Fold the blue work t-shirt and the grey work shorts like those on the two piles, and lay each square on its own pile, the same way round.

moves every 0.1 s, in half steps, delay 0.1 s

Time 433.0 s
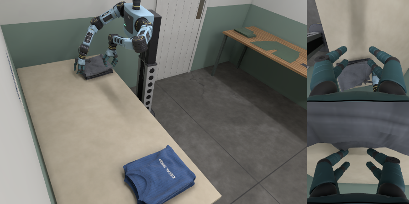C539 R357773667471594481558502419041t519471631i519528631m481529631r481471631e389689746 L433727634485598491417483447049t519533632i519467632m481468631r481533631e492654586

R508500510
R508500510
R507500508
R507498508
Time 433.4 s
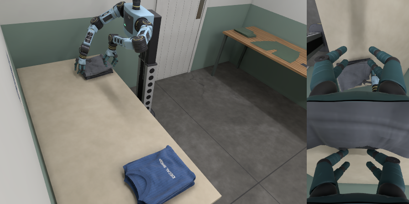C539 R358773669471594482558502419041t519471631i519528631m481529631r481471631e388689747 L433727634485598491417483447049t519533632i519467632m481468631r481533631e492654586

R504498507e497494502
R504498507
hold
hold
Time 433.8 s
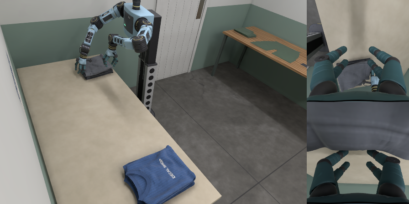C539 R359773669471594481558502419041t518471631i519528631m481529631r481471631e388689748 L433727634485598491417483447049t519533632i519467632m481468631r481533631e492654586

Rt500499500
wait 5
R498498501
R495498498
R491498496
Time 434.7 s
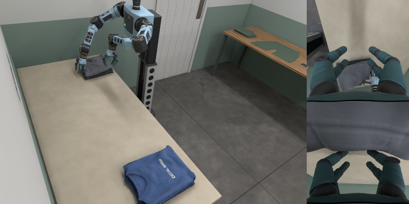C539 R359773669471594482558502419041t518471631i519528631m481529631r481471631e388689748 L433727634485598491417483447049t519533632i519467632m481468631r481533631e492654586

R487496493
R486496492
R486494492i500501500r500499500
R487490493
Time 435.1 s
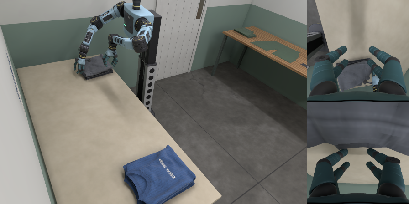C539 R356773668471594481558502419042t518470631i519529631m481529631r481471631e388688746 L433727634485598491417483447049t519533632i519467632m481468631r481533631e492654586

R488484495m500501500
R488474495i500501500
R491464496t500499500i500502500r500499500
R491454496
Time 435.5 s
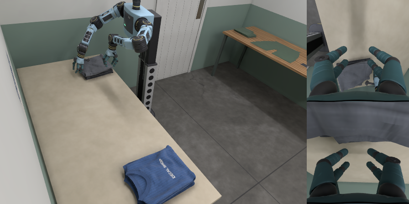C539 R354769667471594481558502419043t518470631i519530631m481530631r481470631e388687745 L433727634485598491417483447049t519533632i519467632m481468631r481533631e492654586

R492446498t500499500m500501500r500498500
R493442499t500499500
R495442503t500499500i500501500m500502500
R497442504503500496500t500499500
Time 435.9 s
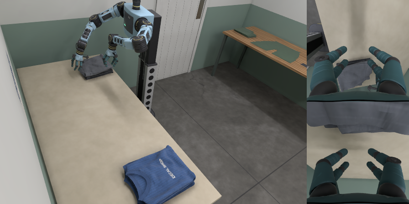C539 R353761666471594481558502419045t518469631i519531631m481531631r481469631e385684747 L433727634485598491417483447049t519533632i519467632m481468631r481533631e492654586

R501442506503500494500t500499500i500502500r500499500
R504440507505500493500t500499500i500501500
R506438510505500493500t500499500i500502500m500501500r500498500e485466510
R508434514505500493500t500499500i500501500
